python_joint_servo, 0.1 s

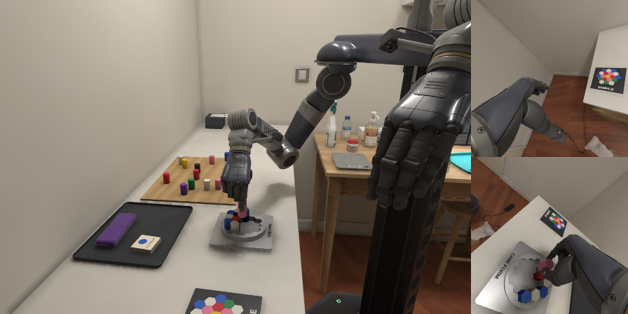R joints 54 33 -54 105 48 -89 -26, 471 -190 104, 0 -1 -100, 73 69 -1, 8, tips 15 31 124, 15 64 125, 6 45 63, -10 43 56, -22 42 51. L joints 44 88 -52 89 62 -98 33, 559 240 352, 0 0 -100, -100 0 0, 96, tips 15 12 123, 21 -106 124, 4 -106 125, -13 -107 122, -28 -104 102. Torso joints 601. Base. Camera 957 401 522, -58 -74 -34, -79 62 -1
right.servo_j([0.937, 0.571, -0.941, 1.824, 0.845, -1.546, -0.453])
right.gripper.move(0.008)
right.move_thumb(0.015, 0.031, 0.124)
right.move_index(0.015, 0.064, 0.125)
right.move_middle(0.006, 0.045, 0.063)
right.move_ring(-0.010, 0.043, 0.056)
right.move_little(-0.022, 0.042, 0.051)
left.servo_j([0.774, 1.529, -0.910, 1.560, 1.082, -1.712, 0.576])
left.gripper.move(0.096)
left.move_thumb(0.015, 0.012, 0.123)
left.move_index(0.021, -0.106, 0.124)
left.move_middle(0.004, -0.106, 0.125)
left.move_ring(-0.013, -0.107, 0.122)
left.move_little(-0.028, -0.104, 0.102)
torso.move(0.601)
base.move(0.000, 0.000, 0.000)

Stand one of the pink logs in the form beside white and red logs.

right.servo_j([0.936, 0.558, -0.948, 1.810, 0.842, -1.530, -0.472])
right.gripper.move(0.000)
right.move_thumb(0.016, 0.042, 0.121)
right.move_index(0.016, 0.054, 0.122)
right.move_little(-0.022, 0.042, 0.050)
